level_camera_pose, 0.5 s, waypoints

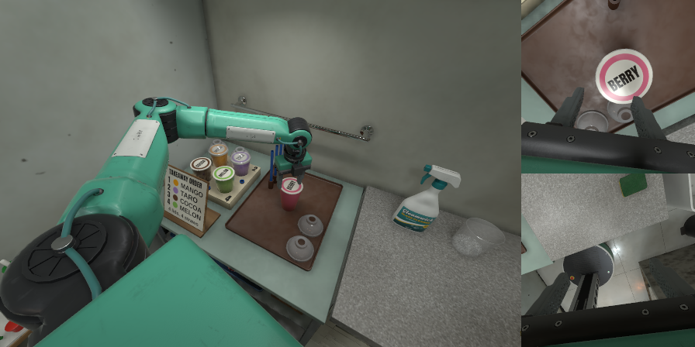R 515 242 50, 0 100 0, 77 0 -64, 110. L 101 522 527, -2 100 5, 96 0 29, 65. Base. Head 40 42. Camera 692, 0 67 74, 100 0 0
R629561262500600500577500436110 L525631382498600505596500529065 B500500500 E500500

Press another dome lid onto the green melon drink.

L547650364500600500594500535065
